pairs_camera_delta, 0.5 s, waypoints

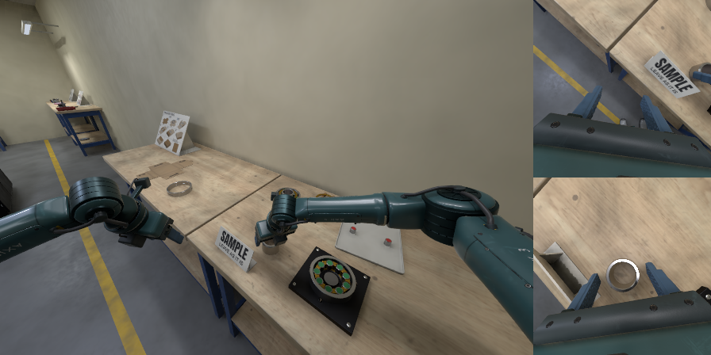R 13 203 588, -14 60 79, 94 -17 29, 80. L -266 156 466, 8 57 82, 99 7 -15, 68. Base. Head -1 29. Camera 514, 0 -87 -49

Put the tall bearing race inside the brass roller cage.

R: position x=+0 y=+0 z=+0 rotation rx=+0.0 ry=+0.5 rz=+0.3 grip=-30 | base forward=+0 left=+0 turn_left=+0.0
